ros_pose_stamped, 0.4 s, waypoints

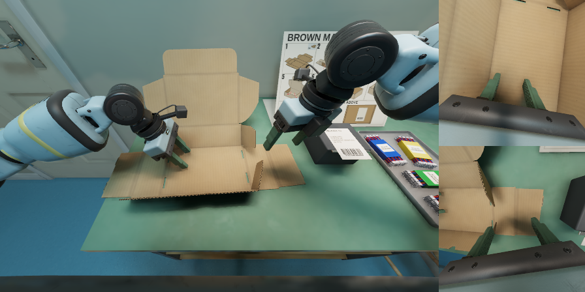R 478 -161 104, 8 15 -99, 30 -95 -12, 79. L 495 106 18, 0 -43 -90, -100 0 0, 48. Base. Head 0 50. Camera 225 0 389, 65 0 -76, 0 -100 0
right_pose: {position: {x: 0.4784, y: -0.1613, z: 0.1044}, orientation: {x: -0.985, y: -0.148, z: -0.049, w: 0.070}}
right_gripper: {position: 0.0794}
left_pose: {position: {x: 0.4954, y: 0.1063, z: 0.0179}, orientation: {x: 0.691, y: -0.688, z: 0.157, w: 0.156}}
left_gripper: {position: 0.0481}
base: {forward: 0.0000, left: 0.0000, turn_left: 0.000}
head: {pan: 0.001, tilt: 0.868}

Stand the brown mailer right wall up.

right_pose: {position: {x: 0.4795, y: -0.1900, z: 0.0661}, orientation: {x: -0.999, y: -0.036, z: -0.003, w: 0.017}}
right_gripper: {position: 0.1054}
left_pose: {position: {x: 0.4946, y: 0.1063, z: 0.0133}, orientation: {x: 0.692, y: -0.688, z: 0.152, w: 0.158}}
left_gripper: {position: 0.0483}
base: {forward: -0.0001, left: 0.0000, turn_left: 0.000}
